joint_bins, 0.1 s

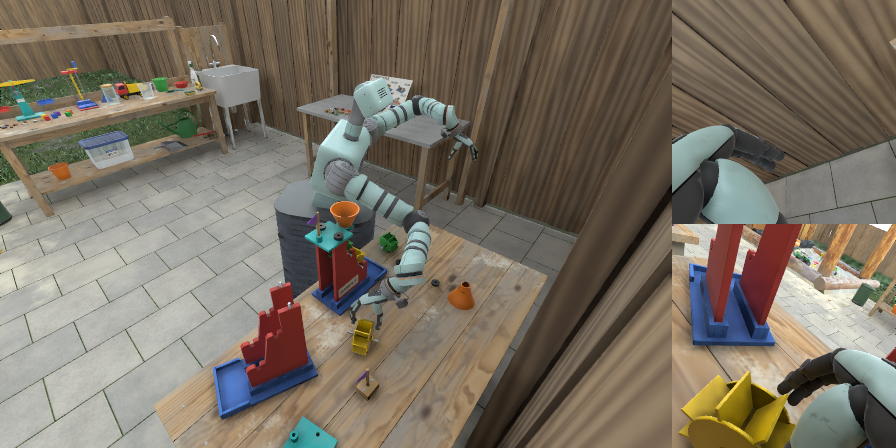R joints 83 17 102 97 47 94 -111, 291 -630 84, -4 -37 -93, -100 9 0, 59, tips 13 4 105, 18 76 106, 4 75 105. L joints 108 71 -67 116 104 -100 102, 559 159 276, 0 0 -100, -100 0 0, 81, tips 13 10 103, 18 -89 104, 3 -90 105. Torso joints 126. Base. Camera 378 -1204 867, -23 78 -59, 97 26 -3

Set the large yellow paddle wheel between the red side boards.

127 129 128 127 129 128 129 187 128 128 128 128 128 128 128 128 128 128 128 128 128 128 128 128 255 128 128 128 128 128 128 128 128 128 128 128 128 128
